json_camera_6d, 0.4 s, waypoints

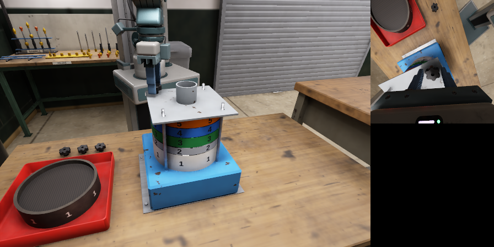R -86 -104 559, -1 87 49, 12 -49 86, 45. Base. Camera 461, 1 -87 -50
{"arm": {"position": [-0.086, -0.104, 0.559], "rotation": [-0.993, -0.072, 0.098, 0.121, -0.488, 0.864], "gripper": 0.045}, "base": [0.000, 0.000, 0.000]}

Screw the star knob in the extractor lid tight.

{"arm": {"position": [-0.087, -0.104, 0.559], "rotation": [-0.703, 0.344, -0.622, -0.711, -0.359, 0.605], "gripper": 0.045}, "base": [0.000, 0.000, 0.000]}
